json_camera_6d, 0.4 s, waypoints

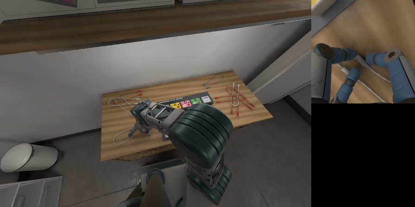R -66 165 683, 0 50 87, -91 35 -20, 120, tips 0 -33 157, 20 0 158, 0 107 151, -20 0 158. Base. Head 78 60. Camera 699, 0 -50 -87
{"arm": {"position": [-0.066, 0.165, 0.683], "rotation": [0.404, 0.794, -0.455, -0.915, 0.348, -0.204], "gripper": 0.120, "thumb": [0.000, -0.033, 0.157], "index": [0.020, 0.000, 0.158], "middle": [0.000, 0.107, 0.151], "ring": [-0.020, 0.000, 0.158]}, "base": [0.000, 0.000, 0.000], "head": [1.363, 1.048]}

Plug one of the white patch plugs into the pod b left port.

{"arm": {"position": [-0.066, 0.169, 0.691], "rotation": [0.404, 0.794, -0.455, -0.915, 0.348, -0.204], "gripper": 0.120, "thumb": [0.000, -0.032, 0.158], "index": [0.020, 0.000, 0.158], "middle": [0.000, 0.106, 0.151], "ring": [-0.020, 0.000, 0.157]}, "base": [0.000, 0.000, 0.000], "head": [1.362, 1.048]}
